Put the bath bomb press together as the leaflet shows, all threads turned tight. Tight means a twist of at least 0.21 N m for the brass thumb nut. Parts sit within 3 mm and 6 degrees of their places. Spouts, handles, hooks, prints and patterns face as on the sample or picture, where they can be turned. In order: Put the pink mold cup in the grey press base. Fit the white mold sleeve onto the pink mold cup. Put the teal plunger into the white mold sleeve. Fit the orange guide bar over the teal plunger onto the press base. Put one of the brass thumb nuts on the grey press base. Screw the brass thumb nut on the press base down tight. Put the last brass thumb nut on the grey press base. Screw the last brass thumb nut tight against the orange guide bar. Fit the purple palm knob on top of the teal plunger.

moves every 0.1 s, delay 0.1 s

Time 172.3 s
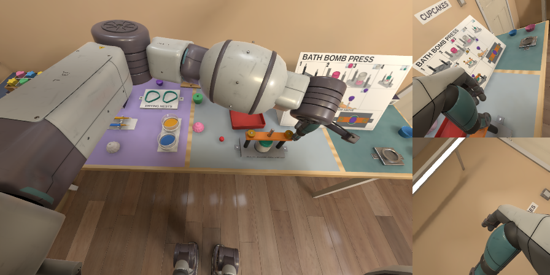C558 R617484327426496568567481572119t521486652i530630654m506630655e652600233 L581615327500600500431500427033t527468653i534414654m509413654e450552341 E504559

L489500523t494504500e483497501
L502501524t494500500e496498501
L514500521t495496499e508498500
L523499510t498493499e520500499
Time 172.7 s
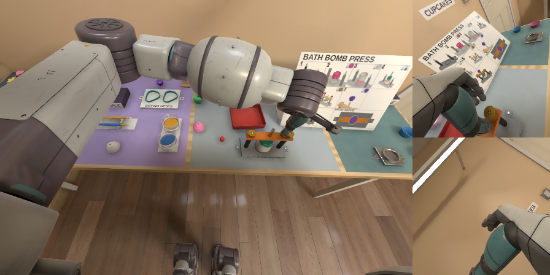C558 R617483327426496568567481572119t521486652i530630654m506630655e653600233 L578615335500600500432500427044t520478654i534414654m509413654e448550341 E504559

L525499499t501492499e523501499
L520500486t505492500e521502499
L512500477t509495501e516502499
L500500473t511501502e506504499
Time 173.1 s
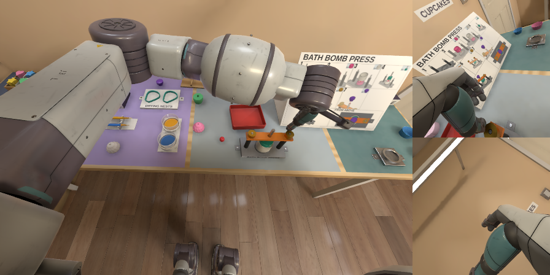C558 R617484327426496568567481572119t521486652i530630654m506630655e652600232 L586615334500600500431500428030t515464652i534414654m509413654e455551340 E504559

L487500477t508506502e493502500
L478500489t504510502e482500501
L475501502t500509501e476499501
L480501514t497507500e478499501
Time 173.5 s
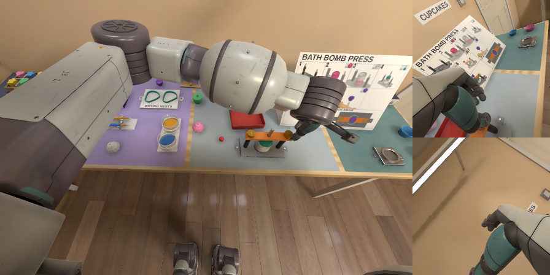C558 R617484327426496568567481572119t521486652i530630654m506630655e652600233 L581615328500600500431500427034t527468654i534414654m509413654e449552341 E504559

L489501523t495504500e484497501
L503500524t494500500e496497501
L514499521t495496499e508498500
L523499510t497494499e519499500
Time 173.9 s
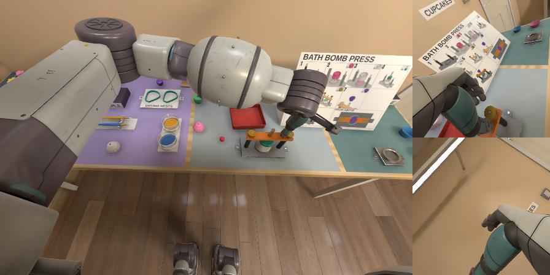C558 R617483327426496568567481572119t521486652i530630654m506630655e653600233 L578615335500600500431500427044t521478654i534414654m509413654e447550341 E504559

L525500499t501491499e524501499
L521500486t505492500e522502499
L513500477t509495500e516503499
L500500473500499499500t511501501e505503499
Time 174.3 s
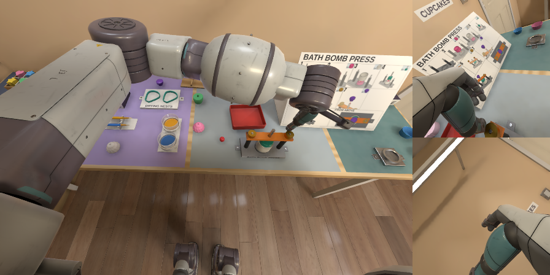C558 R617484327426496568567481572119t521486652i530630654m506630655e652600232 L586615334500600500431500428030t515464652i534414654m509413654e455551340 E504559

L487500477t508506501
L478500489t505509502
L475501500t500509502
L484500504t498506501
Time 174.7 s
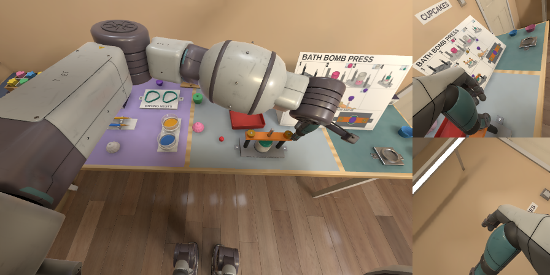C558 R617484327426496568567481572119t521486652i530630654m506630655e652600233 L581615328500600500432501427034t527468653i534414654m509413654e449552341 E504559

Lt496504501
Lt496500500
hold
L500500500t498498499
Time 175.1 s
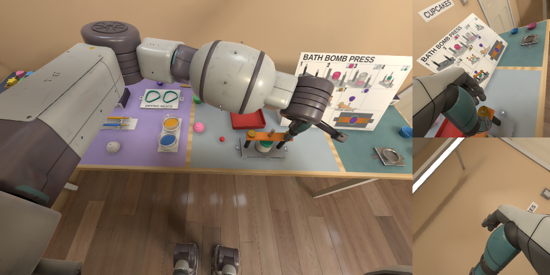C558 R617484327426496568567481572119t521486652i530630654m506630655e652600233 L578615328500600500432500427038t523473654i534414654m509413654e448552341 E504559

Lt499498499
L499500501t499497499
L499500501
hold
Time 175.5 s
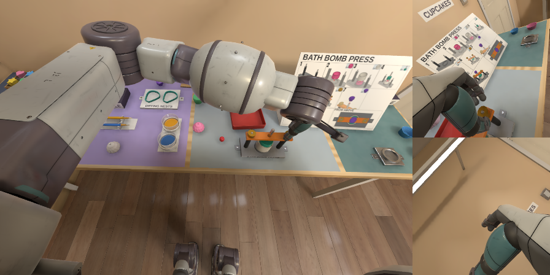C558 R617484327426496568567481572119t521486652i530630654m506630655e652600233 L578615328500600500432500427037t522471653i534414654m509413654e448552341 E504559

hold
Lt499497500
hold
L498500506
L495500516e491495501
L498500524e493494501
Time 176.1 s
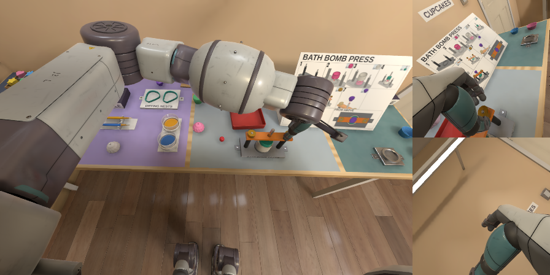C558 R617484327426496568567481572119t521486652i530630654m506630655e652600233 L577615330500600500432500427038t522472654i534414654m509413654e446551341 E504559

L508500525t498495499e503496501
L519501517
L526501504t501496499
L524500490t502500500
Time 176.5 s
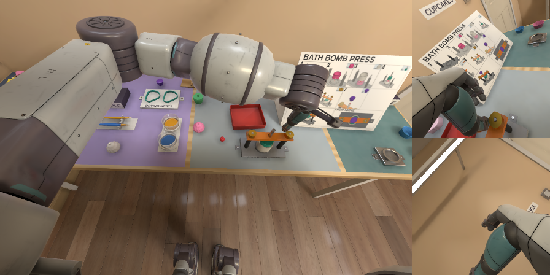C558 R617483327426496568567481572119t521486652i530630654m506630655e653600233 L581615337500600500432500427034t519468653i534414654m509413654e451550340 E504559

L516499479
L503500475t502503501e509500499
L490500476t501505501
L479501484t501508501
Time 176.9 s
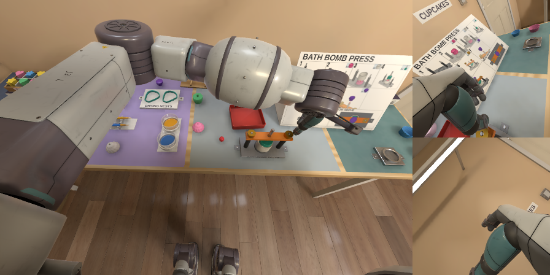C558 R617484327426496568567481572119t521486652i530630654m506630655e652600233 L586615330500600500432500427030t522464652i534414654m509413654e455551341 E504559

L473502496t499508501
L476501502t498506501
L483500500e485497501
L492500495t499499500
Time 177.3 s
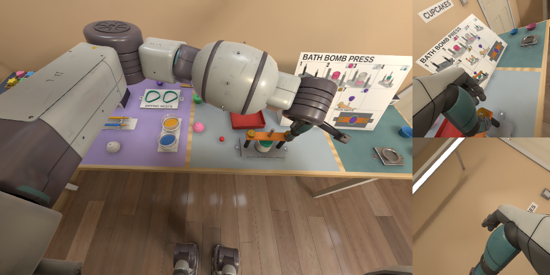C558 R617484327426496568567481572119t521486652i530630654m506630655e652600233 L577615327501600500432501427039t522473654i534414654m509413654e447552341 E504559

Lt500497499
hold
Lt500498500
hold
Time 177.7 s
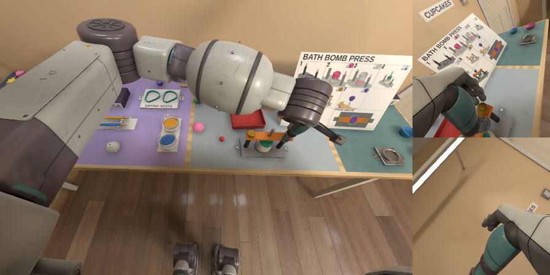C558 R617483327426496568567481572119t521486652i530630654m506630655e652600233 L576615326500600500432500427037t522471653i534414654m509413654e446551341 E504559

L499501500t500498500i500502500m500503500
L500503500t500499500i500499500m500501500
L500504500t500492498i500503499m500504499
Lt500499500i500500501m500501500
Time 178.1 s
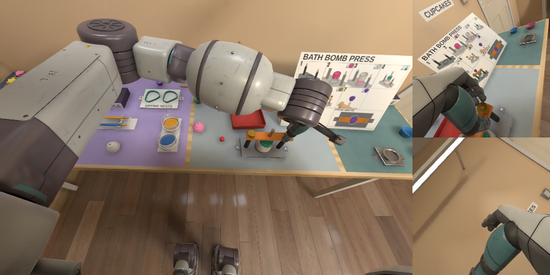C558 R617483327426496568567481572119t521486652i530630654m506630655e652600233 L576616326500600500432500427034t522470653i534414654m509415654e446552341 E504559

Lt500497500i500503500m500504500
Lt500499501i500503501m500504501
Lt500497501i500505500
Lt500497500i500505500m500499500
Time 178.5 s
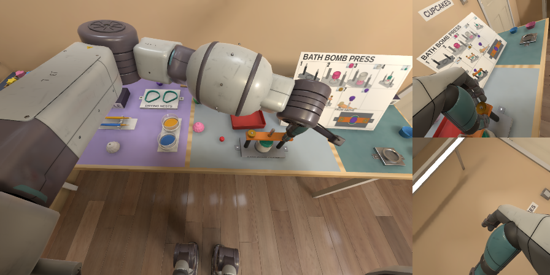C558 R617484327426496568567481572119t521486652i530630654m506630655e652600233 L576616326500600500432500427026t522465653i534418655m509419655e446552341 E504559

Lt499496500i500501500
L500500499t499495500
hold
Lt501492498i499507499m500505499
Lt502482493i498513496m499511496
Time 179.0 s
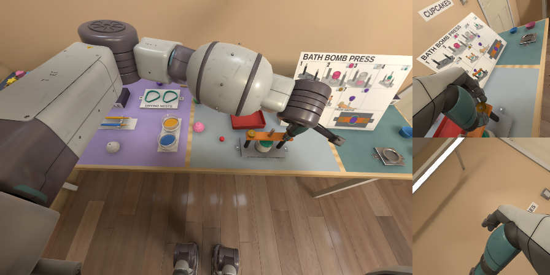C558 R617483327426496568567481572119t521486652i530630654m506630655e652600233 L576616326500600500432500427022t521461653i534419655m509418654e446552341 E504559

Lt504471488i498519494m499515494
L500500500500509500500
L500499500500525500500t504471489m499513495e483489501
L500499500500536500500
L500499500500539500500e482479501
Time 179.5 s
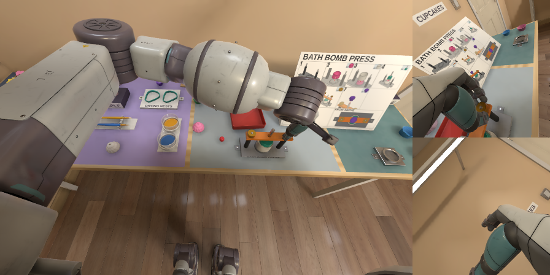C558 R617483327426496568567481572119t521486652i530630654m506630655e652600233 L576616326500600500417500444018t523459652i535421655m508421653e441548341 E504559

L501499499499538500500t499475491m501510496
L501499498499535500500m501510496e497471502
L501499497499532499500t497473490i496517494m501510496
L501499497499531499500t496474490
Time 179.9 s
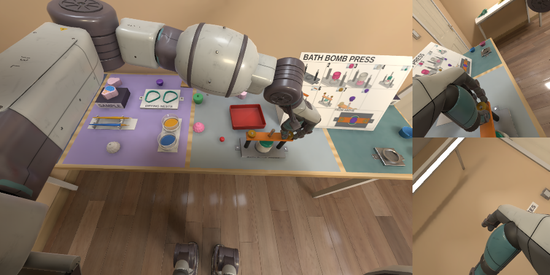C558 R617484327426496568567481572119t521486652i530630654m506630655e652600232 L576616327500600501400500493016t527458652i535421655m507423653e439538341 E504559

L501499496499531500500
L501499495499530500500t492474490i497519494e507531498
L500498494499520500500e505530498
Lt488473489m501505497e503517498
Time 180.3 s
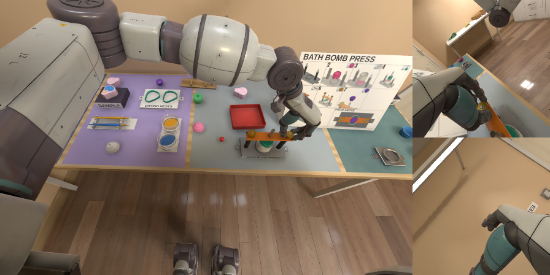C558 R617484327426496568567481572119t521486652i530630654m506630655e652600232 L576616327501600500405501532016t531458652i533419655m507426653e440546340 E504559

hold
L500499493500503501500t487474489i498522493
hold
Lt486474489m502505497
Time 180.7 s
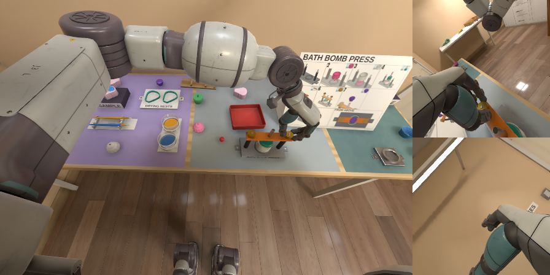C558 R617484327426496568567481572119t521486652i530630654m506630655e652600233 L576617328501600500406501534016t530458652i533418656m507426653e440548341 E504559

Lt495482494i498516495m501504498
L500498493t496493498i499505498m501501499
Lt500501500i500499500m500499500
Li500499500
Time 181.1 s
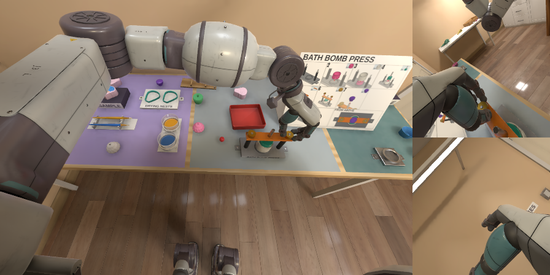C558 R617484327426496568567481572119t521486652i530630654m506630655e652600232 L576617328501600500406501535017t531460653i534418655m507426653e440548340 E504559

Lt499500500i500498500m500499500
Lt499499500i500498500m500499500
L498500498500500501500t500501499i500496500m500498499
L499500499t497506500i500495500m501493500
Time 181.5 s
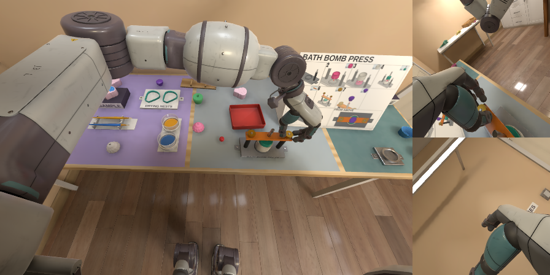C558 R617484327426496568567481572119t521486652i530630654m506630655e652600233 L576616327501600500407501536023t530462653i534416655m506422654e441548341 E504559

L499499500t494512499i500493499m501488500
L500492500t493512501i500493500m502486501
L499484502t495502501i500502500m502498501
L495476510500499500500t497501501i500501500m501500501
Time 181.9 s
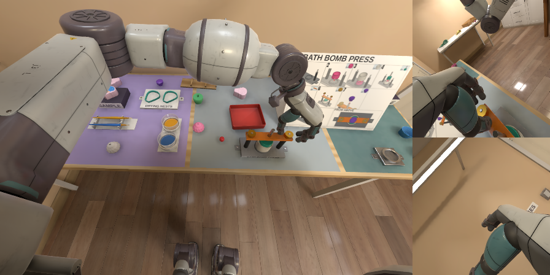C558 R617484327426496568567481572119t521486652i530630654m506630655e652600233 L576613327500600500407500536044t524473653i534409655m508409654e440546341 E504559

L488475521500497500500t498503500i500498499m500498500e486486501
L478483532500495499500t499506500i500494500m500494500e475490499
L468496538500494499500i500495500e465498496
L460505539500494499500i500498500e460504494
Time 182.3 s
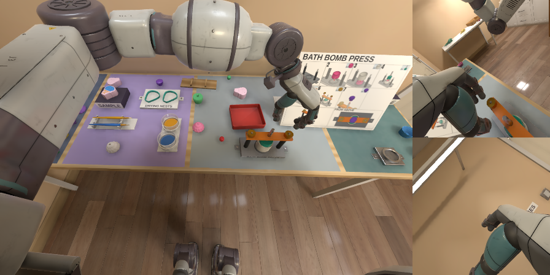C558 R617484327426496568567481572119t521486652i530630654m506630655e652600233 L567606338501600500405501530050t522477654i534406655m509406655e431542340 E504559

L457510536501494499500e458507492
L456513533501493500500e457509490
L455512532501493500500e459506489
L455513530500494500500e461506488
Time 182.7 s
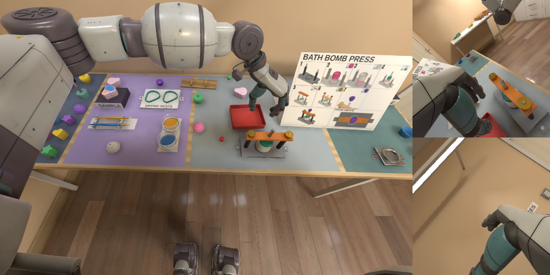C558 R617484327426496568567481572119t521486652i530630654m506630655e652600233 L549610352502600501402502521051t522478654i534406655m509406655e413546336 E504559

L454513530500494499500e463505487
L454512530500494499500
L453512530500493500500
L454511530500493500500
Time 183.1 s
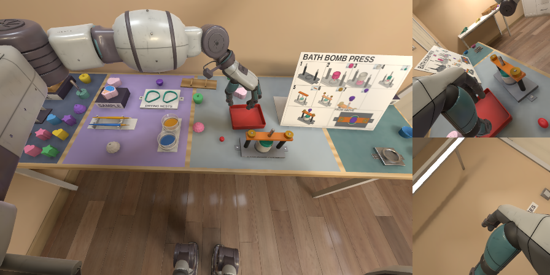C558 R617484327426496568567481572119t521486652i530630654m506630655e652600233 L529616365504600501401503512051t522478654i534406655m509406655e398549330 E504559

L454510530500494500500e470503485
L453510529500494500500e472501485
L453507530501494500500e474501485
L453507531500494500500e477503485
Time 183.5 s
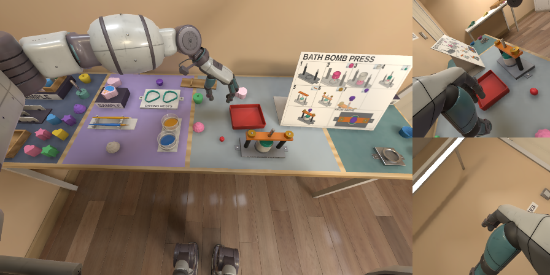C558 R617484327426496568567481572119t521486652i530630654m506630655e652600233 L509619377504600502400504503051t522478654i534406655m509406655e386550323 E504559

L454507530500494500500e480503487
L454506531500494500500e482503488
L454505531500494501500e484503489
L454504532500494501500e486502489
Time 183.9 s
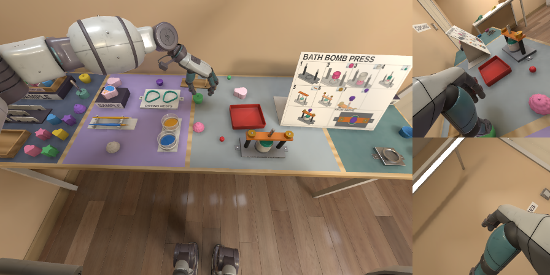C558 R617483327426496568567481572119t521486652i530630654m506630655e652600233 L490622390504600502400504494051t522478654i534406655m509406655e378552318 E504559

L454504531500494500500e489501491
L454503532500493500500e490500492
L454503532500494501500e493501495
L454504532500494501500e496501497
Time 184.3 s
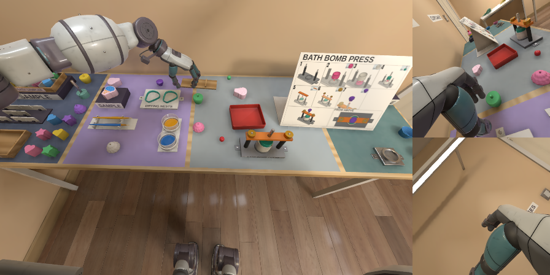C558 R617484327426496568567481572119t521486652i530630654m506630655e652600233 L470624403504600502401504485051t522478654i534406655m509406655e374553314 E504559

L454503533500494501500e498501498
L455502533500494501500e501500501
L455505532499494502500e504502503
L455506532499493502500e506502505
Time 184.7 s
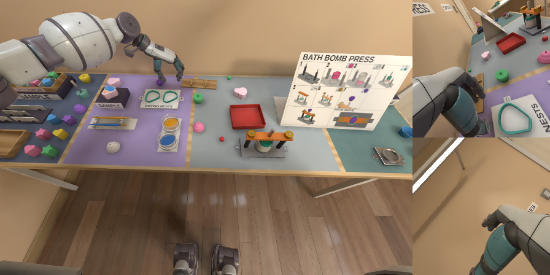C558 R617484327426496568567481572119t521486652i530630654m506630655e652600233 L450625416503600501403503477051t522478654i534406655m509406655e374553315 E504559

L457509532500493502500e509503506
L464512526500494502500e509504506
L474512519500495502500e509505506
L486510509e505503503
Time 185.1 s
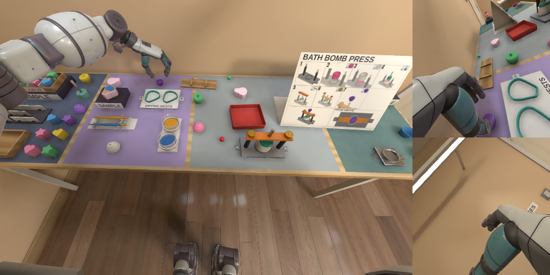C558 R617484327426496568567481572119t521486652i530630654m506630655e652600233 L435629426501600499405500468051t522478654i534406655m509406655e378555317 E504559

hold
hold
hold
hold
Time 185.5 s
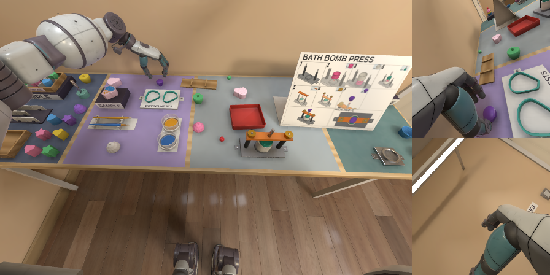C558 R617484327426496568567481572119t521486652i530630654m506630655e652600233 L434630427500600500405500468051t522478654i534406655m509406655e378556317 E504559

hold
L501500500
hold
L501500500
hold
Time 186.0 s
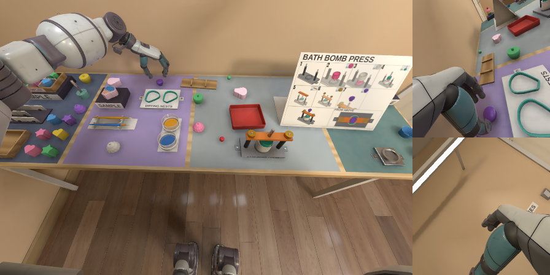C558 R617484327426496568567481572119t521486652i530630654m506630655e652600233 L434630427500600500405500468051t522478654i534406655m509406655e378555317 E504559

hold
hold
L500507499
L499513499
L499517498
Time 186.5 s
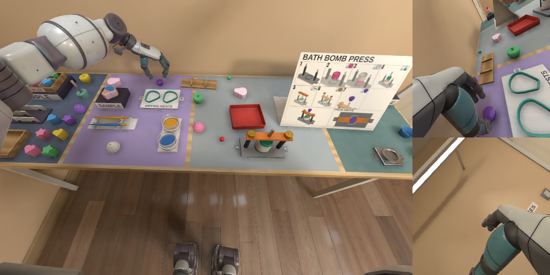C558 R617484327426496568567481572119t521486652i530630654m506630655e652600233 L434633427500600500405500468051t522478654i534406655m509406655e379557317 E504559

L499516499t500497500i500502500m500502500
L499517498t500493500i500505500m500505500
L499515499m500505500
L499508499i500505500m500505500
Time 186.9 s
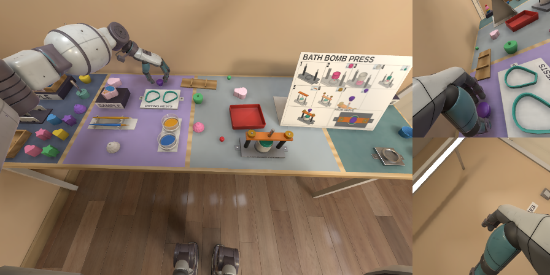C558 R617484327426496568567481572119t521486652i530630654m506630655e652600233 L433640426500600500405500468042t522472654i534410655m509410655e379560317 E504559

L499503500t500497499i500501500m500501500
L499500500t500490498i500505499m500505499
Lt499498500i500502500m500503500
Lt499498500i500504500m500505500
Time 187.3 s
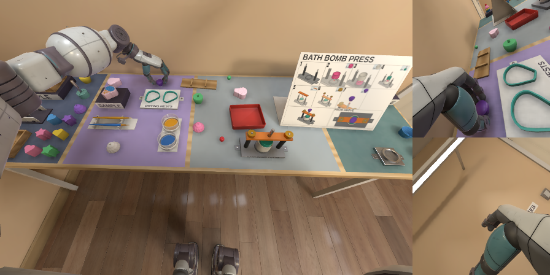C558 R617484327426496568567481572119t521486652i530630654m506630655e652600233 L433641426500600500405500468032t522466653i534414654m509413654e379561317 E504559

Lt500497499i500501500m500502499
Lt502484496i499507499m500506498
L500500500t503473492i498511497m500511496
Lt503472491i498513496m499513495
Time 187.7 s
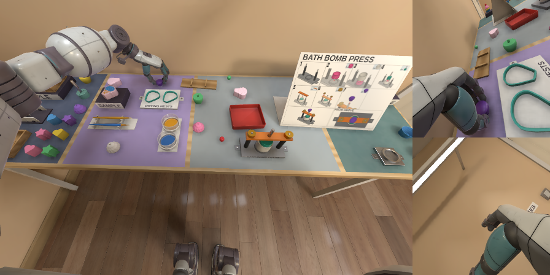C558 R617484327426496568567481572119t521486652i530630654m506630655e652600233 L433641426500600500405500468029t522464652i533415654m509415654e379561317 E504559

L500498500t503472491i498515496m499515495
L500492500
L500485500e496490500
L500482500e496489501
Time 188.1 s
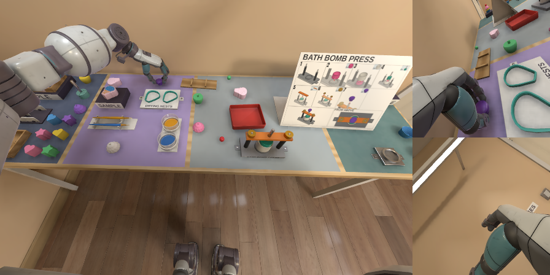C558 R617484327426496568567481572119t521486652i530630654m506630655e652600233 L433637426500600500405500468028t522464653i533416654m508415654e379559316 E504559

L500483500e496491500
L501490500e498495500
L500497500
hold
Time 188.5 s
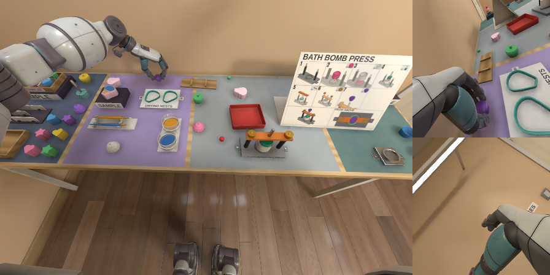C558 R617484327426496568567481572119t521486652i530630654m506630655e652600233 L433633426500600500405500468028t522464653i533416654m508416654e377556316 E504559

hold
hold
L507485494500502500500
L515471488500504500500
